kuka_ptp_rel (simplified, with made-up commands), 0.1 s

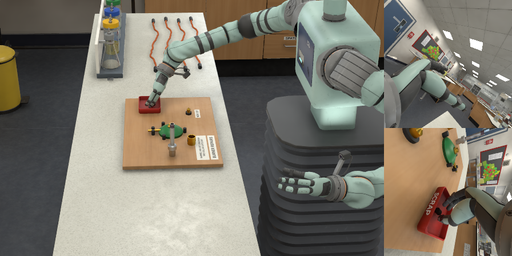R joints 29 59 -38 75 113 -44 -83, 534 -371 42, 48 -13 -87, 26 97 0, 22, tips 12 22 105, 20 56 105, 5 57 106. L joints -54 28 30 129 37 25 77, 233 484 292, 92 -37 11, -32 -90 -30, 81, tips 13 10 103, 18 -89 104, 3 -89 105. Torso joints 324. Base. Camera 556 1698 1145, -7 -86 -51, -100 8 1

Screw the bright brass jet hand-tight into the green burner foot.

R: GRIP(22.5)
